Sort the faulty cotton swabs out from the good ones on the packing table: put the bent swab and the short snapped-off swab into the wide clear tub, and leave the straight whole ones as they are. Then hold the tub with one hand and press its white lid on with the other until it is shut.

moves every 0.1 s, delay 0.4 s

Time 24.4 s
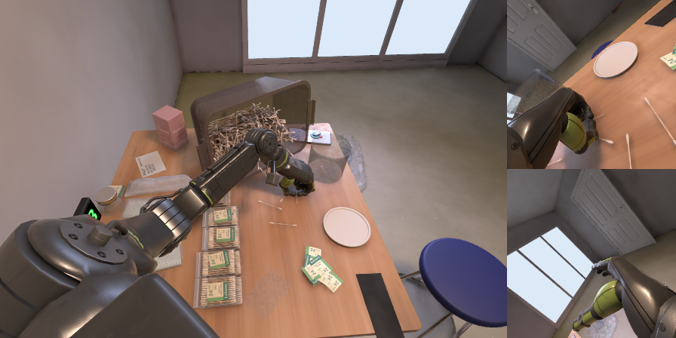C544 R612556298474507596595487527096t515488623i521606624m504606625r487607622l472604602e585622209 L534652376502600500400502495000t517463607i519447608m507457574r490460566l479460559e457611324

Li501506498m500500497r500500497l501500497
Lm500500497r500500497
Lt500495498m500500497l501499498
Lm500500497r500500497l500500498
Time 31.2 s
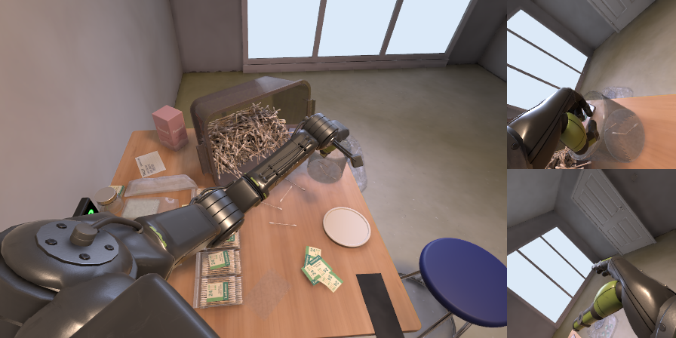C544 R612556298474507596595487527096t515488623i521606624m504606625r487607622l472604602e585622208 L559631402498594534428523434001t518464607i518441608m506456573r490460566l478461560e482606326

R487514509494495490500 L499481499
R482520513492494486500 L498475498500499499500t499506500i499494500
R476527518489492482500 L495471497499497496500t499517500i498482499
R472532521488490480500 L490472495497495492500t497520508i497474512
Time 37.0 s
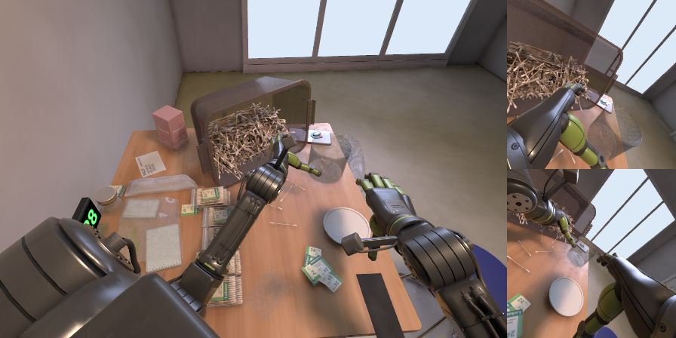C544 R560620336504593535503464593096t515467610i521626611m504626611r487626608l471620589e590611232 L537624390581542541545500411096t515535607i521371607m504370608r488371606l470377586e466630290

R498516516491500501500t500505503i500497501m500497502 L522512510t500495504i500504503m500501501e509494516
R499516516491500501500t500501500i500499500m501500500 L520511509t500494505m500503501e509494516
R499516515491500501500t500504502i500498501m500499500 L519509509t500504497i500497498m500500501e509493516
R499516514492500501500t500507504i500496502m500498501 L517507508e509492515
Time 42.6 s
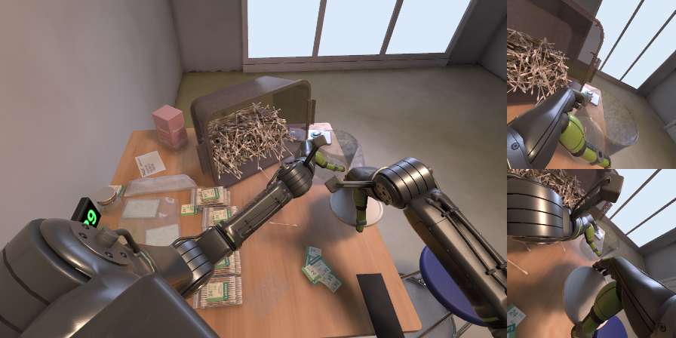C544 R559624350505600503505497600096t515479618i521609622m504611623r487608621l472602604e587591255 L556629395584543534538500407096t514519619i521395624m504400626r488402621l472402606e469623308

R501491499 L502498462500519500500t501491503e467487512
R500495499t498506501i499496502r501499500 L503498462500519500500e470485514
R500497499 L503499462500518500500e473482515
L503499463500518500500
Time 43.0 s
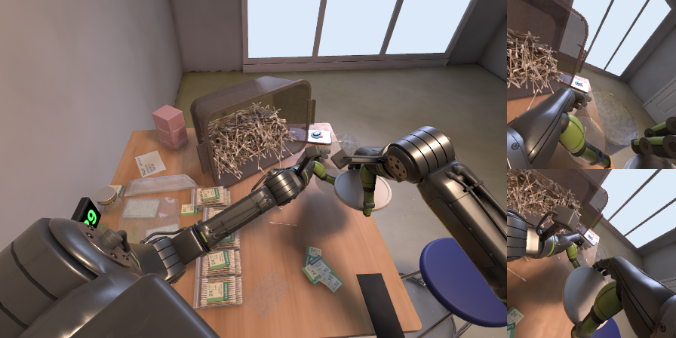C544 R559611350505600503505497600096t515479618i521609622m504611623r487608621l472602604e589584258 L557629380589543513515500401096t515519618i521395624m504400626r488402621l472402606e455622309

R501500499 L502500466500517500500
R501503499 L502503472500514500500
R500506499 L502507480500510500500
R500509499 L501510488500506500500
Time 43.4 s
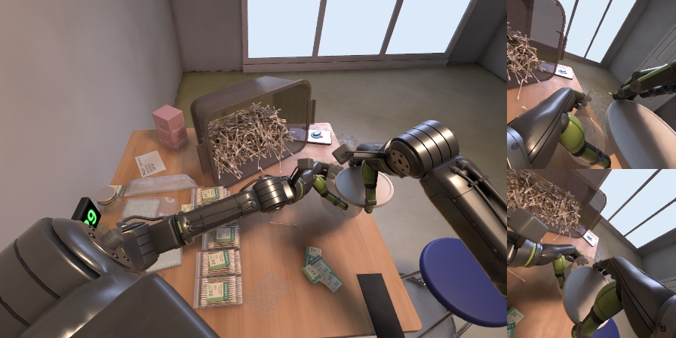C544 R559609350505600503505497600096t515480618i521610622m504611623r488609620l472602604e589583259 L558629362590543489488500401096t515519618i521395625m504400626r488402621l472402606e442616314

R500510498 L500510494500503499500
R500509498 L500508497500502500500
R500507499 L500506499
R501504499
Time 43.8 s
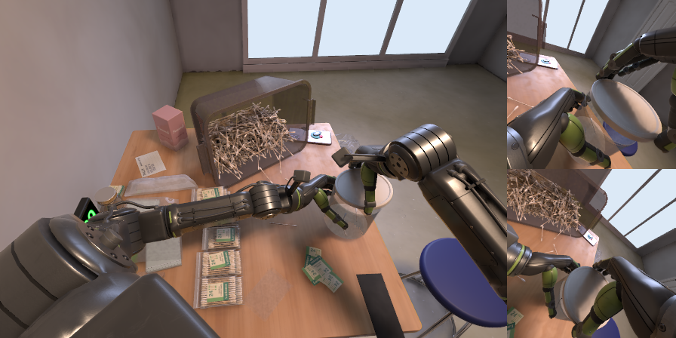C544 R559611350505600503505497600096t515480618i521610622m504611623r488609620l472602604e589584258 L559631352587543474471500404096t515519618i521395625m504400626r488402621l472402606e437610319

R500502499 L500501499
Lt502492503
hold
R500498499
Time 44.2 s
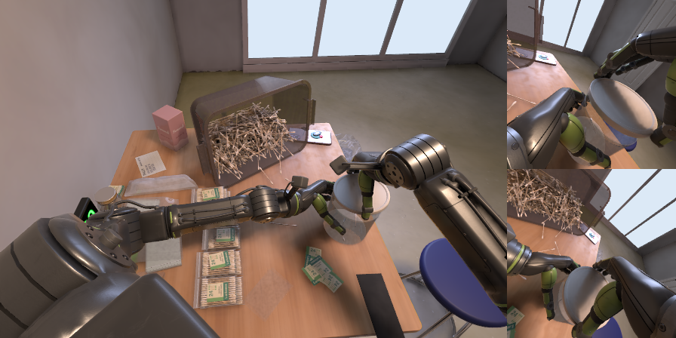C544 R559615350505600503505497600096t515480618i521610622m504611623r488609620l472602604e588586258 L559635351586543471468500405096t515519618i521395625m504400626r488402621l472402606e437610319

hold
hold
R500500499501500501500
R500501498502500502500
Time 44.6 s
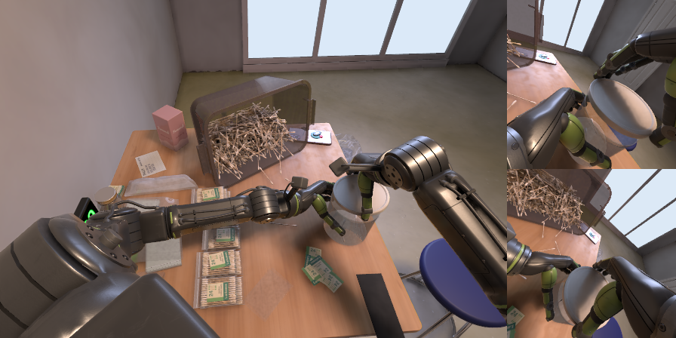C544 R559616350505600503505497600096t515480618i521610622m504611623r488609620l472602604e588586257 L559635351586543471468500405096t515521617i521397625m504400626r488402621l472402606e437610319

R500504497502500504500
R500505497503500505500t500505502r499498501
R500506497503500505500 Lt501488504i500508502
R500507497503500504500
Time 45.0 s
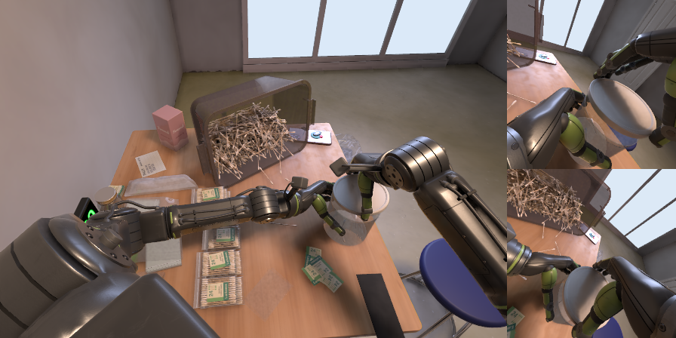C544 R559617350504600503505496600096t515480618i521610622m504611623r488609620l472602604e589586257 L559635351586543471468500405096t515522617i521397625m504400626r488402621l472402606e437610319

R500507497502500503500t499505502r500497501
R500506498501500502500
R500504499
R500503499 Lt499492503i499511503
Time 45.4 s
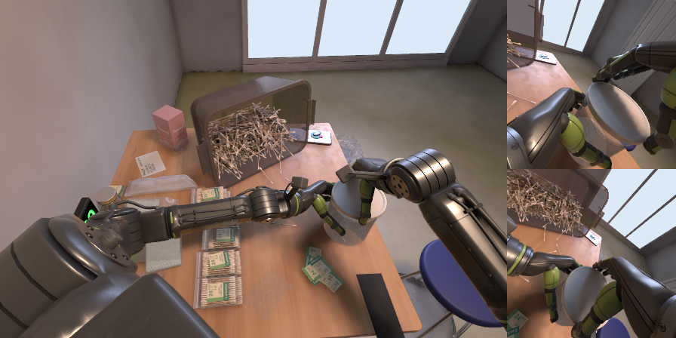C544 R558619349497600507505493600096t516480618i521610622m504611623r487608621l472602604e590590254 L559635351586543471468500405096t516520618i521396625m504400626r488402621l472402606e437610319

hold
R501502499t499505502i500496502m500497501r501498501
Rt499501500i500499500m500499500r500499500
Rt500499499i500501499m500501499r500501499l500501500
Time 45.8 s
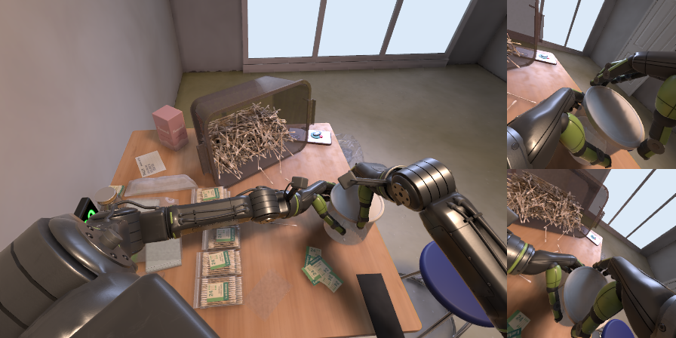C544 R558621349494599509505491600096t516480619i521610622m504611623r487608621l472602604e590592252 L558636351586543471468500405096t516518619i521395624m504400626r488402621l472402606e437610319

Rt501497498i500504498m500503498r500504498l500503498
Rt502496498i500508496m500506497r500506497l500504497 Lt502489504i500509502
Rt504491494i500514490m500509494r500512493l500513491
Rt496493495i500515489r500509494
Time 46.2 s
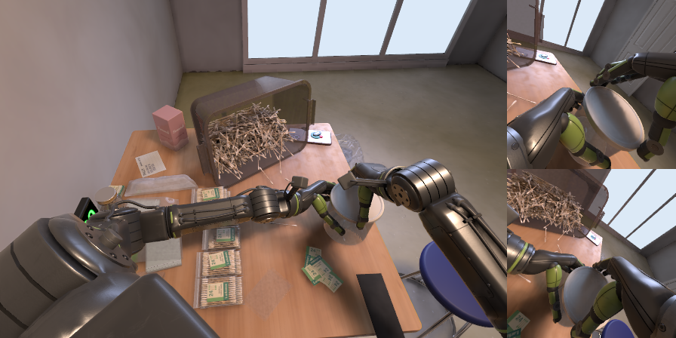C544 R558622349494599509505491599096t516478618i521610622m504611623r487608621l472602604e590593252 L559635351586543471468500405096t514521618i521396625m504400626r488402621l472402606e437610320

Rt496500499i500507494r500506496l500509493
Rt497504502i500499500l500505496
Rl499504496
R500499499i500497502
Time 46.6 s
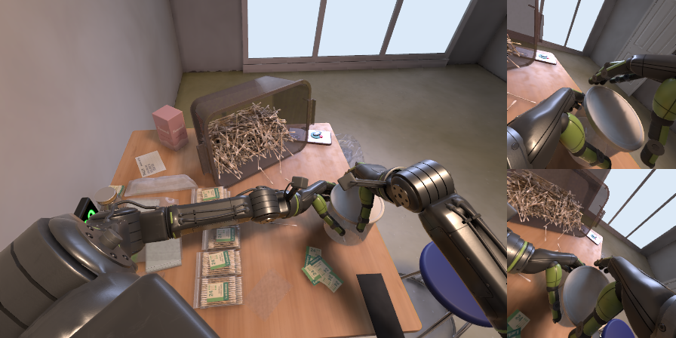C544 R558622349494599509505492600096t519470614i521620617m504619618r487618615l472609599e590593252 L559635351586543471468500405096t515521618i521397625m504400626r488402621l472402606e437610319

hold
hold
R500499500
R500500501
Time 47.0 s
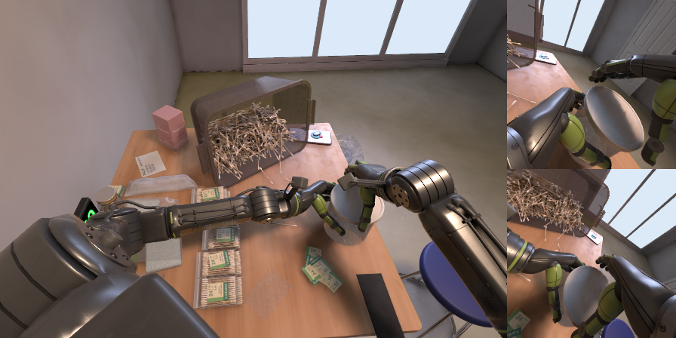C544 R558622349494599509505492600096t515473615i521622614m504621617r487621613l472615594e590593252 L559635351586543471468500405096t515521617i521397625m504400626r488402621l472402606e437610319

R500500502
R500500503
R500500504
R500499504
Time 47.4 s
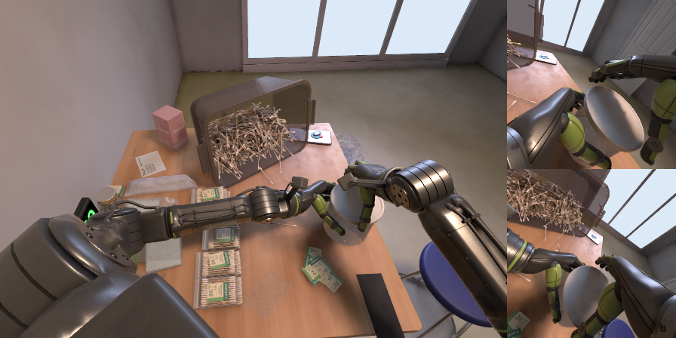C544 R558623349494599508505492600096t515473615i521621615m504621617r487621613l472615594e590593252 L559635351586543471468500405096t515521617i521397625m504400626r488402621l472402606e437610319

R500499503
hold
R501499501 Lt500488504i500508502
hold
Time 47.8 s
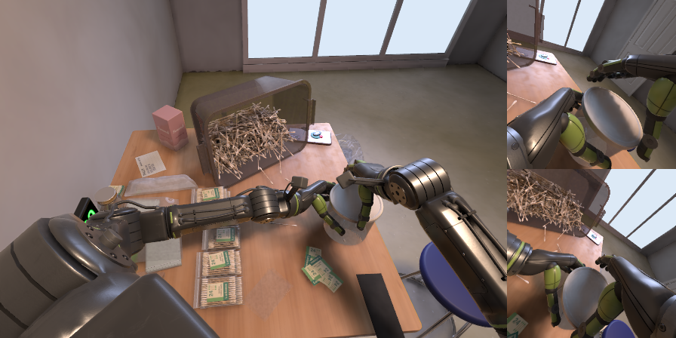C544 R558623351494600508505492600096t515472614i521621615m504621617r487621613l472615594e589592253 L558635351586543471468500405096t515521618i521396625m504400626r488402621l472402606e437610319

Rt499502500
hold
Rt499501500
R501499498 Lt499493502i501511503m500502500
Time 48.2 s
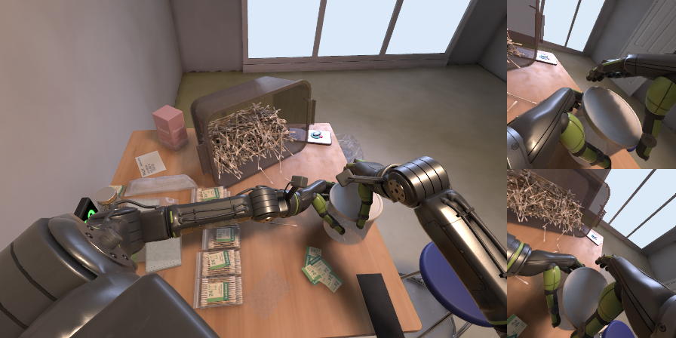C544 R558623352494600508505492600096t515472614i521621615m504621617r487621613l472615594e588592254 L558635351586543471468500405096t515519618i521395624m504400626r488402621l472402606e437609320

R501498496500500500500t499498499
R500492496498500498500
R500486496496500497500i500492505m500493504r500494504l500494505
R499484498495500497500i500486508m500487508r500488508l500489508
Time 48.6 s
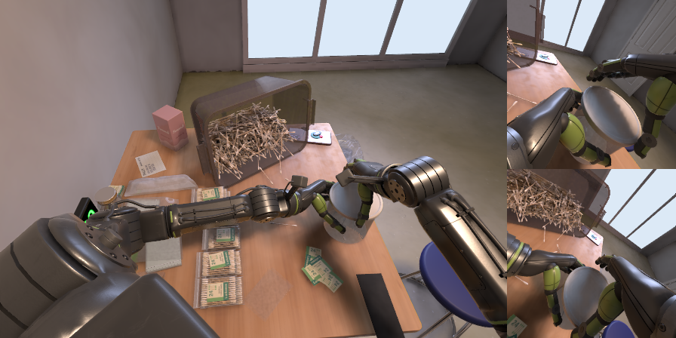C544 R558623352494600508505492600096t516475615i521621615m504621617r487621613l472615594e588592254 L558635351586543471468499405096t516517619i520394624m504399625r488402621l472402606e437609320

R500486499495500497500t501500500i500487508m500487507r500488508l500489508
R501489499497500498500i500488505m500487504r500487504l500488507
R502493499i500488503m500488502r500486501
R502496499i500491501m500490501r500488500l500493503
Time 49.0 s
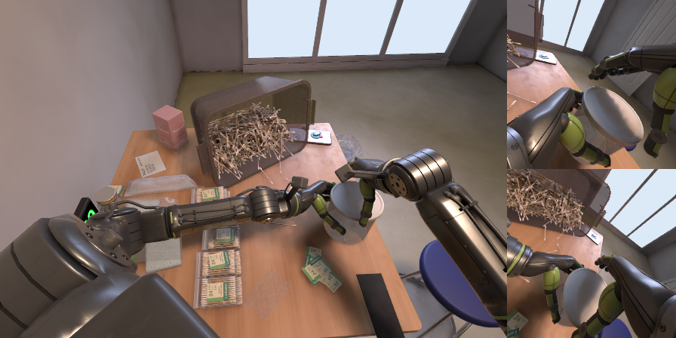C544 R558620351497600505505495600096t514473614i521619616m504620618r487620614l472613596e588590255 L559635351586543471468500405096t515518619i522394624m504399625r488402621l472402606e437610319

Ri500494500r500494500l500498501
R500500499i500495500m500495500r500496500l500499500
R500502499t500501501i500499500m499500500r500497500l500498501
R500503499t500505503i500497501m500499500
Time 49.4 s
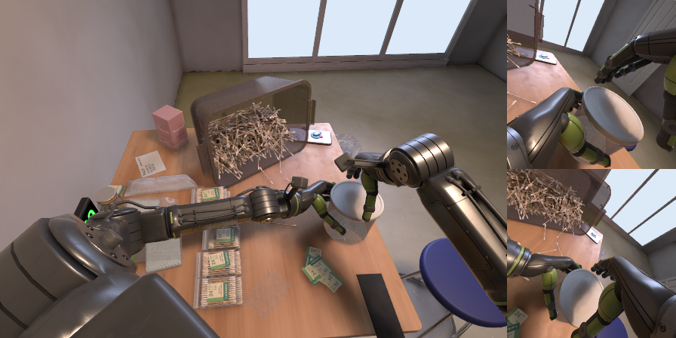C544 R559616350500600500505500600096t515474614i521599625m504600625r487599621l472597606e588586258 L559635351586543471468500405096t515518619i522394624m504399625r488402621l472402606e437610319

R500502499t500502502i500498500m500497500
R500502499t500509505 Lt500494502i500511503
Rt500507504
hold
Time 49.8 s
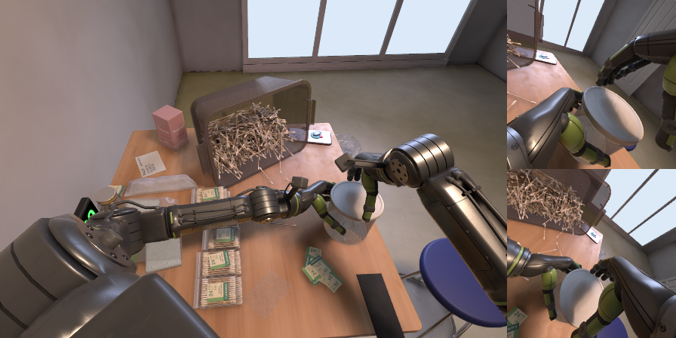C544 R559617350500600501505499600096t515474615i521594625m504596625r487593621l472595607e588586258 L559635351586543471468500405096t515518619i522394624m504399625r488402621l472402606e437610319

Rt500504502
Rt500506503
Rt500512503
Rt500511502
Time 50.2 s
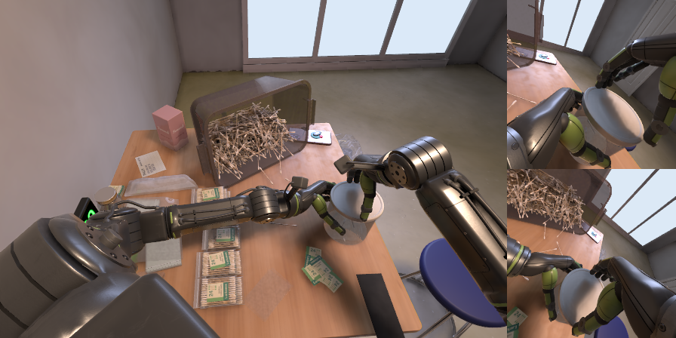C544 R559618350500600501505499600094t515483620i521592625m504592625r487593621l472594608e588587257 L559635351586543471468500405096t515519618i522396625m504400625r488402621l472402606e437610319

Rt500509501
Rt500507500i500498500m500498500r500498500l500498501
R500497499t500506500
R500495499t500504501i500497501
